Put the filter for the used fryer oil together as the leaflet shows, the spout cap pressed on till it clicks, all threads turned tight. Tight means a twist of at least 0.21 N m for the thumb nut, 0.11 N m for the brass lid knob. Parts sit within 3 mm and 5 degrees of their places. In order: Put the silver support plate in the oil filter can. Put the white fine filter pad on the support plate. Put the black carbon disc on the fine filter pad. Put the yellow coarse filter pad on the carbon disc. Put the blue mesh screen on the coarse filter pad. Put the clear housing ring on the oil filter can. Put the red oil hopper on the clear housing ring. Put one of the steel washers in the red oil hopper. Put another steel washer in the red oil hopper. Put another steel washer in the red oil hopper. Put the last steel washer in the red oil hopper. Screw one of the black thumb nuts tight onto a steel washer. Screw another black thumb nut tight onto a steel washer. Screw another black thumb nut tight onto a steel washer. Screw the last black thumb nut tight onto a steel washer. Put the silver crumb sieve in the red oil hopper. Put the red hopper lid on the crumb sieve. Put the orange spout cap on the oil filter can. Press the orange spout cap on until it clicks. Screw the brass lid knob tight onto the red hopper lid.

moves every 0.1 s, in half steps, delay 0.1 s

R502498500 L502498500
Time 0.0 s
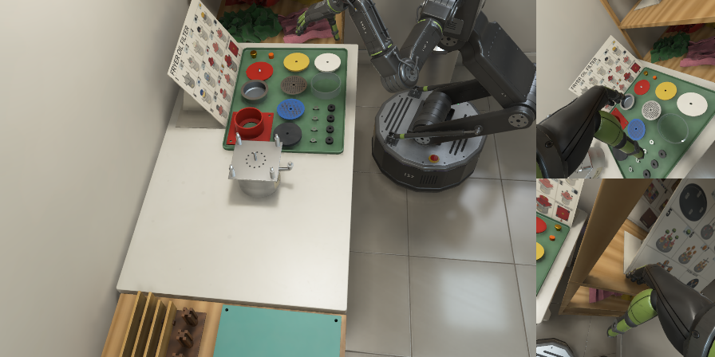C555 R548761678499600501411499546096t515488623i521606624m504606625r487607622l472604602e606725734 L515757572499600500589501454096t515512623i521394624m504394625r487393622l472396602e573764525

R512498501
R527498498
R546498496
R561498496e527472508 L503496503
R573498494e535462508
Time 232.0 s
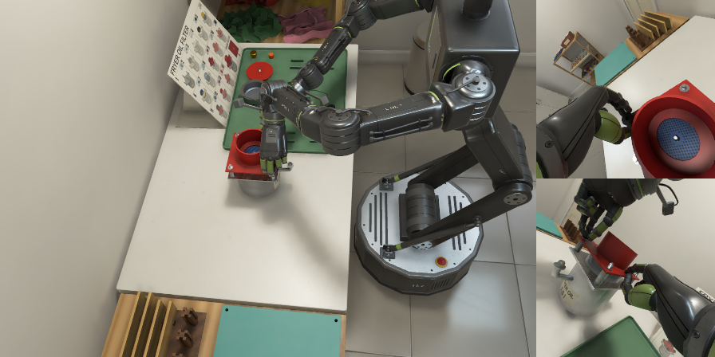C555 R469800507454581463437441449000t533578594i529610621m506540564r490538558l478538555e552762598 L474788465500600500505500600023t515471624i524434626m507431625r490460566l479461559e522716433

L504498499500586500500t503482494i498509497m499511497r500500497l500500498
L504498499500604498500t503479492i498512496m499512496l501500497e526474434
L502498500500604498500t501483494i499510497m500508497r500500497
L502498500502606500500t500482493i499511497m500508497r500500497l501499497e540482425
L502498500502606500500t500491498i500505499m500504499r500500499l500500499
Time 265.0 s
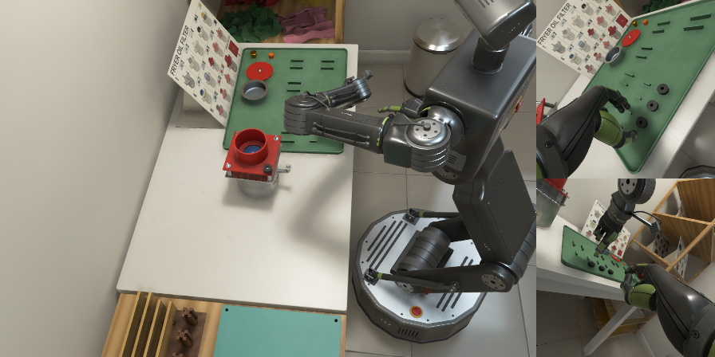C555 R574813522454582534434443549000t533578594i529610621m506540564r490538558l478538555e664779551 L521815529500600499583499445043t515482625i523424625m507424625r490460566l479461560e499732460

L501516496e499528485
L500502498
L500502498
hold
hold
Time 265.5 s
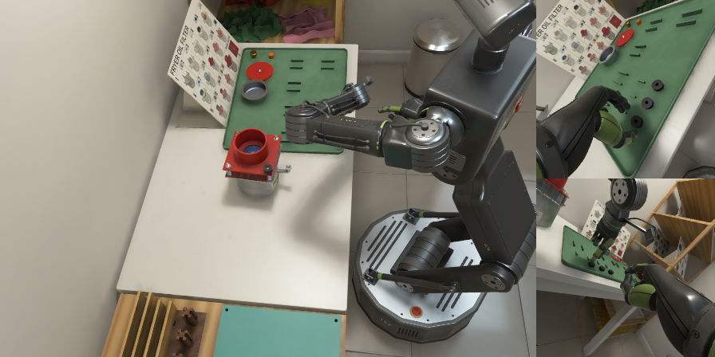C555 R574813522454582534434443549000t533578594i529610621m506540564r490538558l478538555e664779551 L521819529500600500581500442043t515482625i523424625m507424625r490460566l479461560e500738458

hold
hold
hold
L499498498
hold
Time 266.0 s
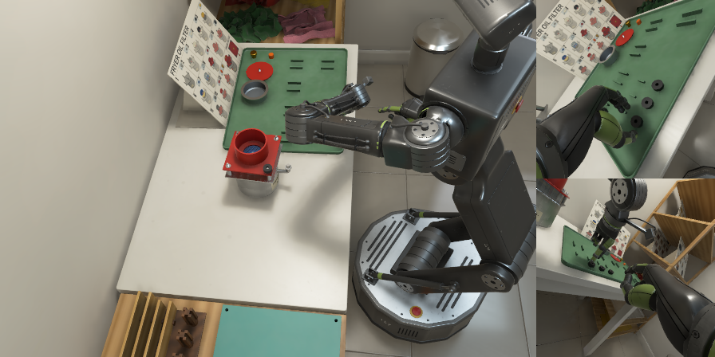C555 R574813522454582534434443549000t533578594i529610621m506540564r490538558l478538555e664779551 L521819529500600500581500442043t515482625i523424625m507424625r490460566l479461560e500738458

hold
hold
hold
hold
hold
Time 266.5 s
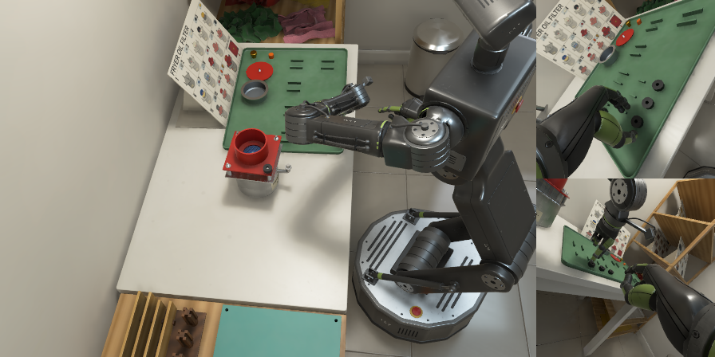C555 R574813522454582534434443549000t533578594i529610621m506540564r490538558l478538555e664779551 L521819529500600500581500442043t515482625i523424625m507424625r490460566l479461560e500738458

hold
hold
L502508499500502500500
L506518501
L506522501
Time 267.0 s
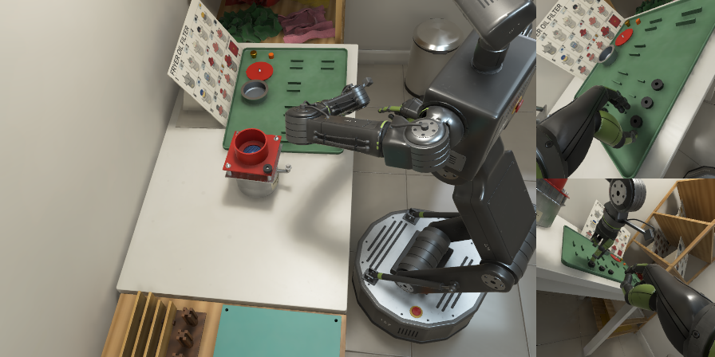C555 R574813522454582534434443549000t533578594i529610621m506540564r490538558l478538555e664779551 L521821529500600500581500441043t515482625i523424625m507424625r490460566l479461560e500739458

L504522501
L502520500502500500500
L502516499
L503510497
L500502498
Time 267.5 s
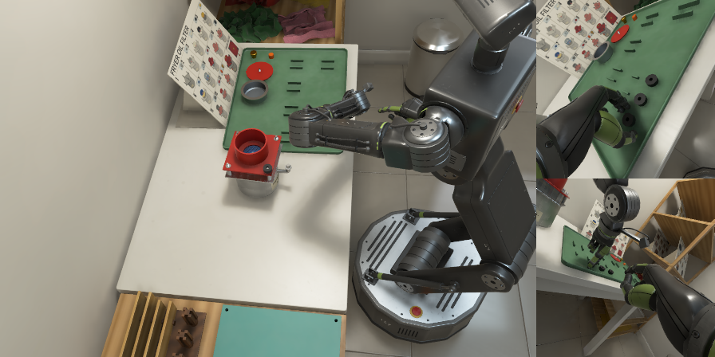C555 R574813522454582534434443549000t533578594i529610621m506540564r490538558l478538555e664779551 L522826530500600500581500441043t515482625i523424625m507424625r490460566l479461560e502743459

hold
Lt500493500i500505500m500506500
Lt500487500i500511500m500512500
Lt500487500i500511500m500512500
Lt500496499i500501500m500501500
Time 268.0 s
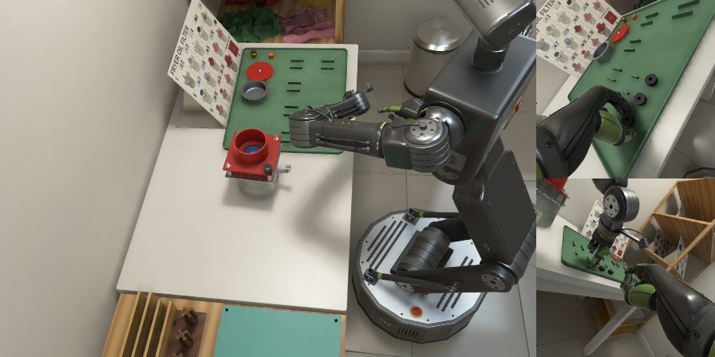C555 R574813522454582534434443549000t533578594i529610621m506540564r490538558l478538555e664779551 L522827530500600500581500441028t515474625i524431625m507432625r490460566l479461560e502744459

Lt501488496i499505499m500505498r500500498l500500499
Lt502478492i499509497m499510496r500500497l501500497
Lt502474490i498514496m499514495
Lm499513495r500500497l501499497
Li498513496r500500497l501500497
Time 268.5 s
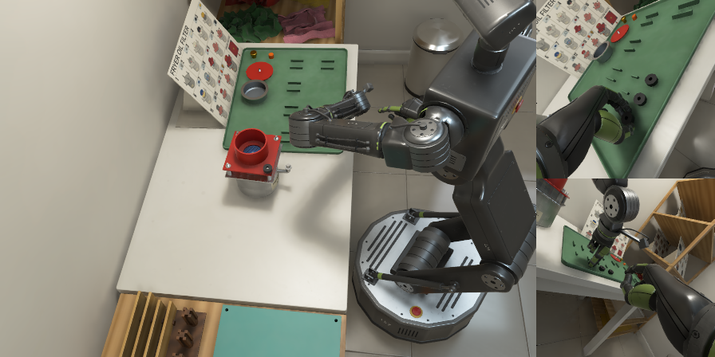C555 R574813522454582534434443549000t533578594i529610621m506540564r490538558l478538555e664779551 L522827530500600500581500441019t516468623i523434625m506434625r490460563l479461557e502744459

Lt501479493i499511497m500511496
Lt500486496i499508498m500508497r500500497l500500498
L500494498t500487496m500507497l500500498
L500480498i499507498r500499497l500500498
L499462498500498500500t500487496i499506498m500506498l500499498e491474502
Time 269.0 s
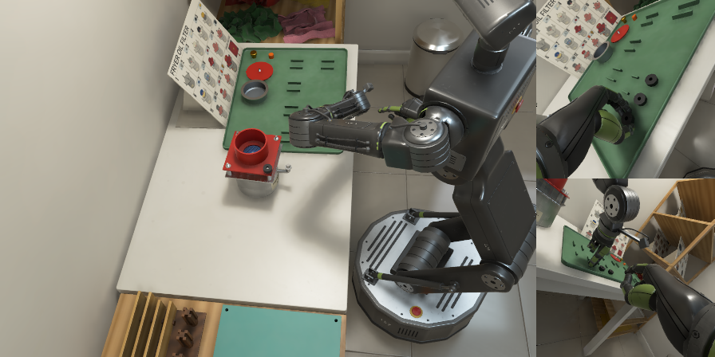C555 R574813522454582534434443549000t533578594i529610621m506540564r490538558l478538555e664779551 L522826530500600500581500441020t515469624i523434625m506434625r490460559l479460553e502743459

L497440495500496500500e486460499
L490422489500492500500r499499499e483456492
L478406480500490500500e475444476
L464398469500488500500t501486496i499507498m500508497r500499499l500499499e470434462
L447398455500488500500r500499499e468430445
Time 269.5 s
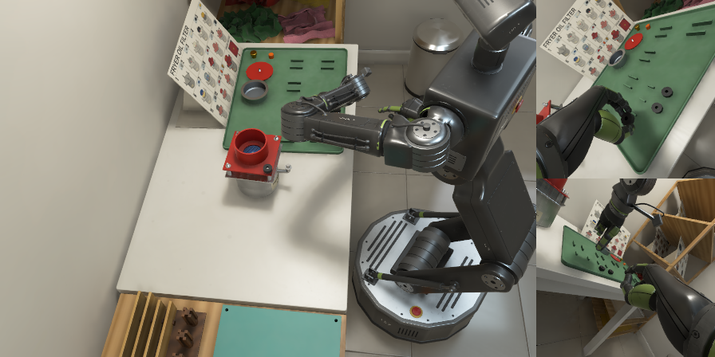C555 R574813522454582534434443549000t533578594i529610621m506540564r490538558l478538555e664779551 L518806527500600501584500446020t515469624i523434625m506434625r490459557l479459552e498733456

L435406446498486500500t501483495i499509498m500509497
L424418439498486500500t501481494i499510498r500499499
L417428434500486500500t501480493i499510497m500510496
L412440428500486500500t501484495i499508498m500509497e485460404
L408446425500486500500t501487496i499507498m501507497e492464402
